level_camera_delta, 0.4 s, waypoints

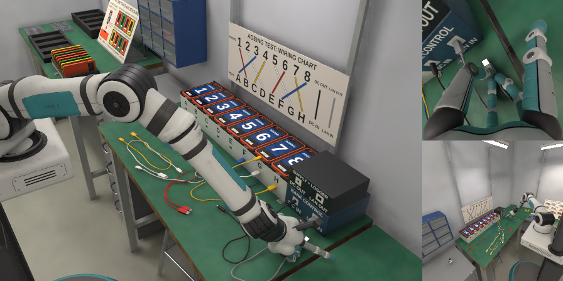R 234 842 715, 52 77 37, -63 64 -44, 5, tips 0 -10 143, 95 -31 143, 8 8 144, -7 8 143, -90 -29 145. Base. Camera 861, -1 57 82, 100 1 0

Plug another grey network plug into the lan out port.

R502421513495499507499t500500500i504499496m498500499r501501500l500499500 B500500500
